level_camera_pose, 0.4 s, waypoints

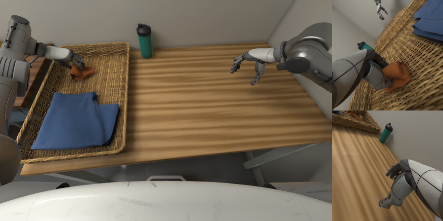R 326 439 442, 0 100 0, -58 0 81, 77, tips 11 4 134, 25 97 136, 6 98 135, -11 98 131. L -474 540 599, 19 96 23, -97 21 -7, 19, tips 16 -34 133, 24 -69 135, 6 -69 135, -11 -66 132. Base. Head 0 58. Camera 1363, 0 85 53, 100 0 0
R581610361500600500442500581077t500500500i500500500m500500500r500500500 L381635400519596523403521493019t500500500i500500500m500500500r500500500 B500500500 E500500

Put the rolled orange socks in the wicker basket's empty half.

Rt500501500m500499500 L382635399519596522403521493018t499501500i500501500m500501500r500503500
